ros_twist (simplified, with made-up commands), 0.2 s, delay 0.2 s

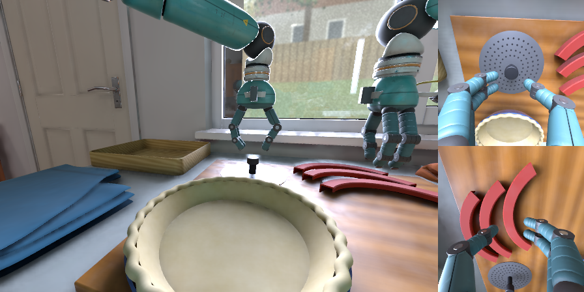R 565 -223 88, -1 0 -100, -99 11 1, 43, tips 0 -30 146, 12 30 147, -12 29 147. L 605 23 95, -1 1 -100, -11 -99 -1, 42, tips 0 30 145, 12 -29 147, -12 -29 147. Base. Camera 181 19 175, 96 21 -20, 21 -98 0

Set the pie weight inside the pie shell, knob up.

right_twist: {linear: {x: 0.000, y: 0.000, z: 0.000}, angular: {x: 0.00, y: 0.00, z: 0.00}}
right_gripper: {position: 0.043}
right_thumb: {thumb_x: 0.000, thumb_y: 0.000, thumb_z: 0.000}
right_index: {index_x: 0.000, index_y: 0.000, index_z: 0.000}
right_middle: {middle_x: 0.000, middle_y: 0.000, middle_z: 0.000}
left_twist: {linear: {x: 0.002, y: 0.000, z: -0.018}, angular: {x: 0.00, y: 0.00, z: 0.00}}
left_gripper: {position: 0.040}
left_thumb: {thumb_x: 0.000, thumb_y: -0.010, thumb_z: 0.000}
left_index: {index_x: 0.000, index_y: 0.009, index_z: 0.001}
left_middle: {middle_x: 0.000, middle_y: 0.013, middle_z: 0.000}
cmd_vel: {linear: {x: 0.000, y: 0.000}, angular: {z: 0.00}}
